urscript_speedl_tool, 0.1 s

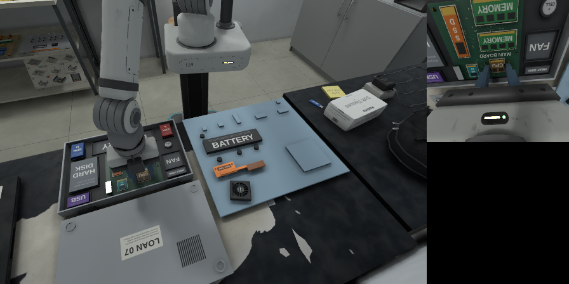R -176 507 307, 0 100 0, 94 0 34, 35. Base. Camera 536, 3 76 65, 100 -3 0

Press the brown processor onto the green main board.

speedl(in_tool([-0.001, 0.000, -0.018, 0.00, 0.00, 0.00]), a=5)
rq_move(152)
set_base([0.000, 0.000, 0.00])
